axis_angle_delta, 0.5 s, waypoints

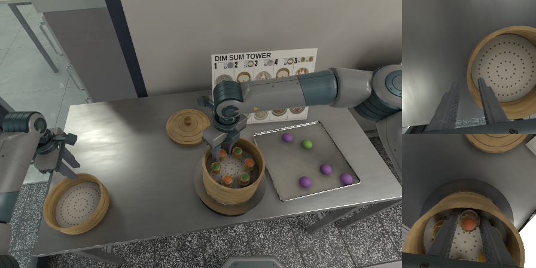R 494 194 151, 0 0 -100, 61 -79 0, 40. L 464 700 96, 0 0 -100, -99 -16 0, 34. Base. Camera 122 256 802, 57 1 -82, 0 -100 -1

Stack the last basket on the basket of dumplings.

right position: 1.0 -2.5 8.0; rotation: -0.01 0.00 -1.00 4.8; gripper: 5.3
left position: 0.0 0.1 -4.8
base: 0.0 0.0 0.0
